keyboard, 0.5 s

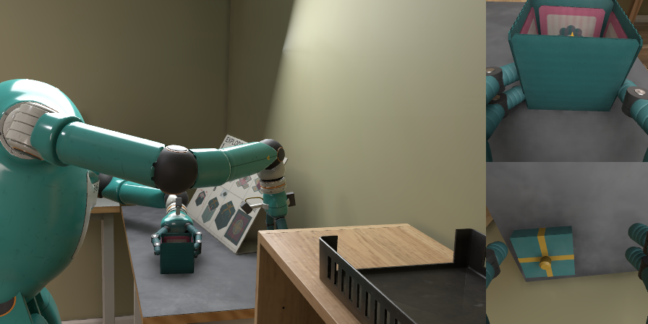R 111 496 1379, 18 98 3, -16 0 99, 108, tips 0 -63 146, 12 61 147, -12 62 147. L -155 560 1516, 12 34 -93, -99 0 -13, 80, tips 0 52 146, 12 -44 147, -12 -45 147. Base. Camera 593, 1 20 98, 100 -3 0

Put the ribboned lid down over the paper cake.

R> d76 f5 s28 l3 L> x15
